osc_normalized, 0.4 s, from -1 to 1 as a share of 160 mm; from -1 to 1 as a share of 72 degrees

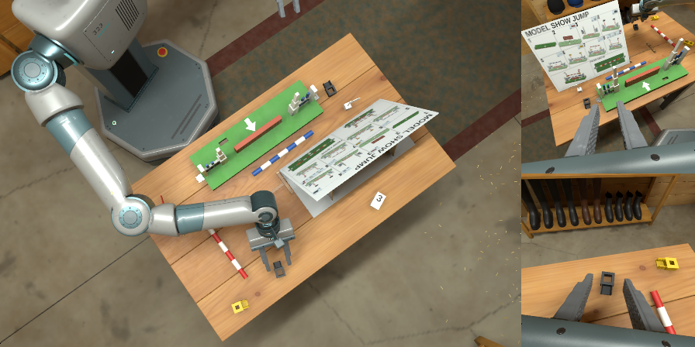R 850 -333 892, 48 -42 -77, -67 -75 0, 54. L 507 261 1152, 49 -41 -77, -64 -77 0, 31. Base. Camera 760 -302 2292, -7 12 -99, 85 53 1

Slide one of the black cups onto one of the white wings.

[0.095, -0.083, -0.207, -0.003, -0.002, 0.000, 0.15, 0.000, 0.000, 0.000, 0.000, 0.000, 0.000, 0.51, 0.000, 0.000, 0.000]
